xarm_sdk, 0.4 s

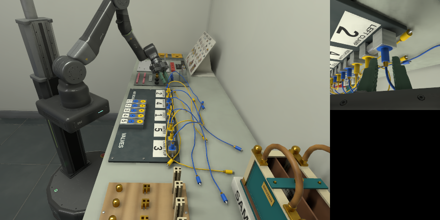R 319 468 72, 70 -21 -68, 26 97 -2, 21. Camera 946 -493 570, -46 71 -53, 82 56 4
arm.set_servo_cartesian([319.3, 468.0, 72.2, -178.0, 47.0, 166.4])
arm.set_gripper_position(166)

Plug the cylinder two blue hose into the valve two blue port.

arm.set_servo_cartesian([306.0, 480.7, 148.1, -175.0, 46.3, 170.0])
